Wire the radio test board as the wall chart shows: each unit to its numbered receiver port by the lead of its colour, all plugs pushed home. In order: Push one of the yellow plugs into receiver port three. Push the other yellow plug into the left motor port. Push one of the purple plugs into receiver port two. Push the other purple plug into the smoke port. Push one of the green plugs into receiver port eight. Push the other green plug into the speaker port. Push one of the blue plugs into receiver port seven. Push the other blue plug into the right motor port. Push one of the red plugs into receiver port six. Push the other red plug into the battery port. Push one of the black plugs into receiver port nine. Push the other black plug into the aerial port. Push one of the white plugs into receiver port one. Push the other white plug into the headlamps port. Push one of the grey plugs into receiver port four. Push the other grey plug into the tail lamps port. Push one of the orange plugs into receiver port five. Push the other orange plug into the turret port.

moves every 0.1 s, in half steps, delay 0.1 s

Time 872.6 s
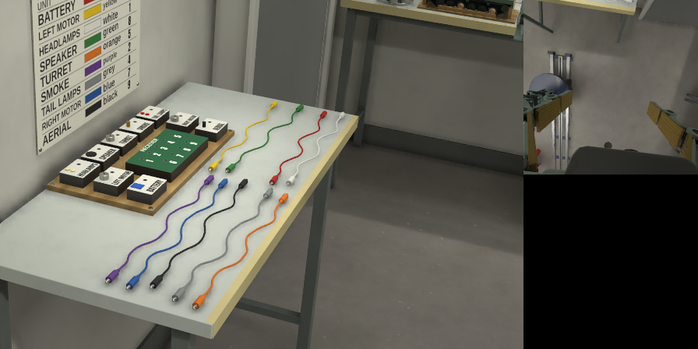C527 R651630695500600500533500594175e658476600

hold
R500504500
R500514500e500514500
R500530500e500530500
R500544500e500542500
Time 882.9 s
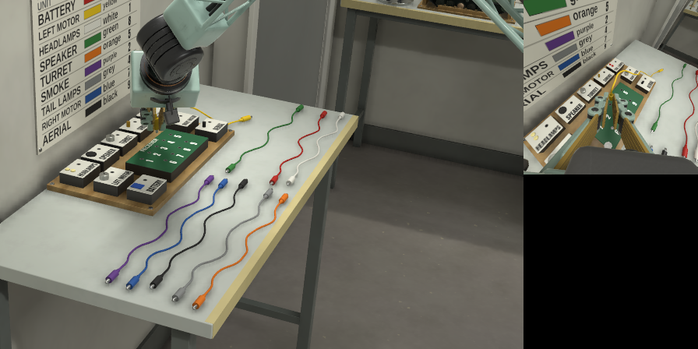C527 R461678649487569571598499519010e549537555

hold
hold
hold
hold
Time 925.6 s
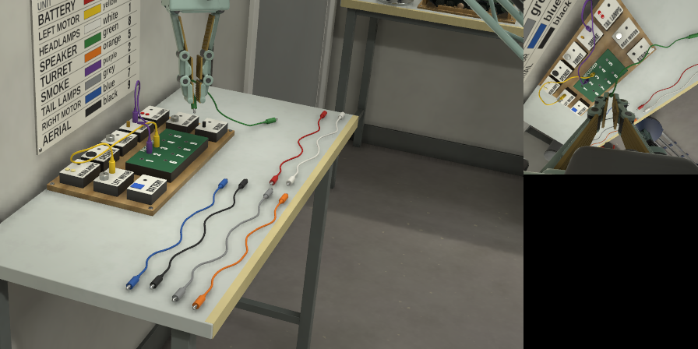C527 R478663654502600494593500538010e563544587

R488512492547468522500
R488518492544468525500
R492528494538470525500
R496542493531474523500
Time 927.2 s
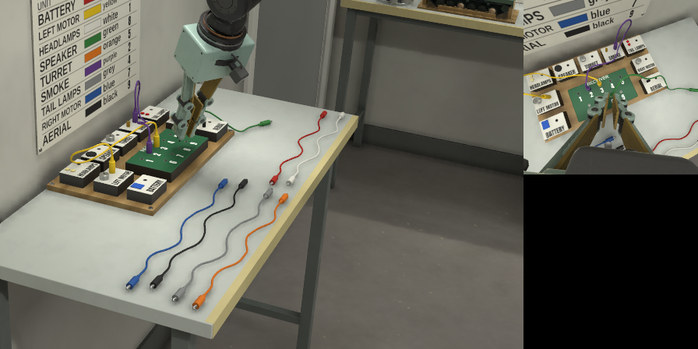C527 R476682652474592531576500565010e569527573

R501518501
R501516501
R500512500
R500514500
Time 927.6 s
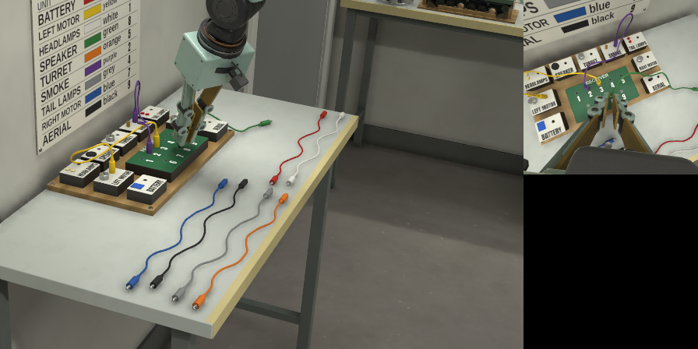C527 R476685652474592531576500565010e568528574

R500518500
R500520500
R500522500
R501524499
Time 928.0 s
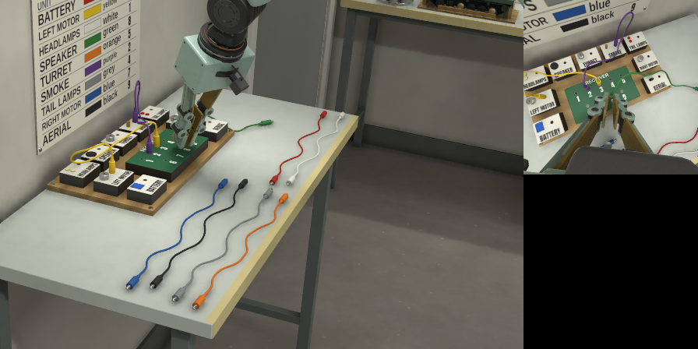C527 R476687652474591531576500565010e567529574

hold
hold
R501506499
R500500500
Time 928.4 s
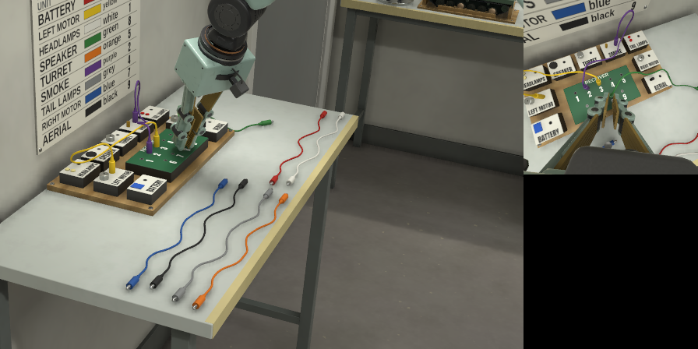C527 R476687652473591531576500565010e567529574

R500498500
hold
hold
R501500499500498500510
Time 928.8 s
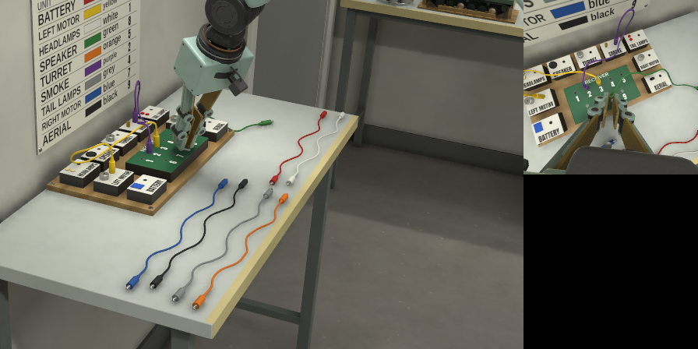C527 R476687652474591531576499565010e567529574

R501496499497498500508
R503478494
R507452493499500499500
R516428497497496497500
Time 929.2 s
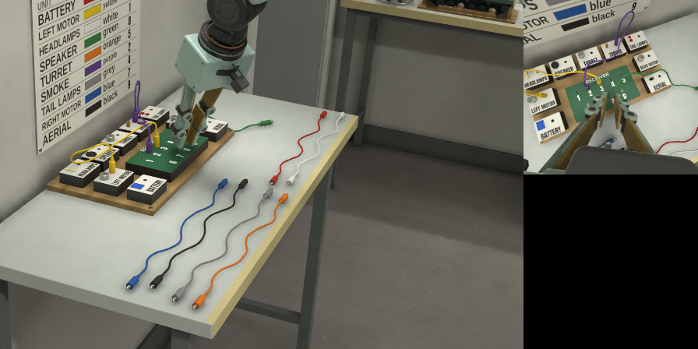C527 R476682651474592530576500565018e570526573

R521420505496490496500
R526434522492482491500
R527454535488474487500
R527472548484464482504
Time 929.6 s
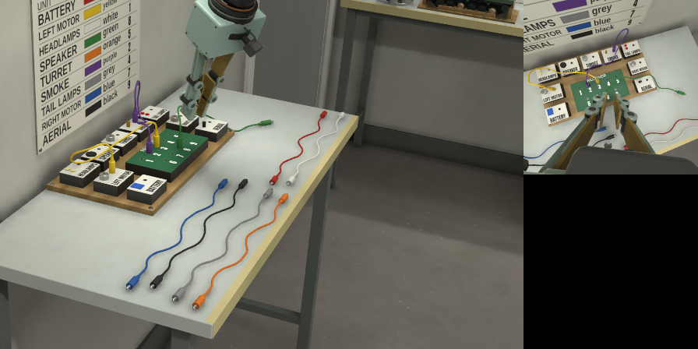C527 R482668655476594523567499574018e577521574

R531476558481454479500
R533484570481448474500
R535494577483444469500
R534502580486442467500
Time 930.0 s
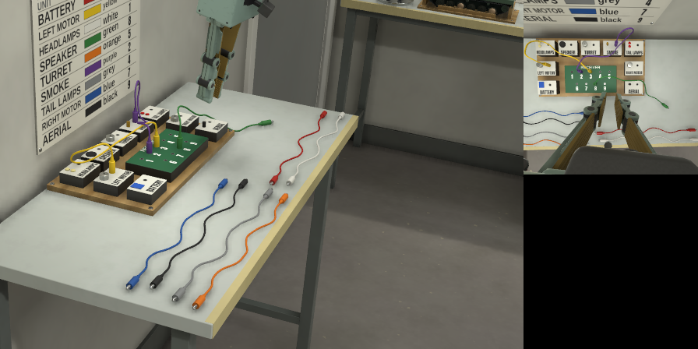C527 R488664666486599507541499591022e577528584

R537508582492440464500
R537512582495438462500
R536516581501438459500
R537526582506438459500
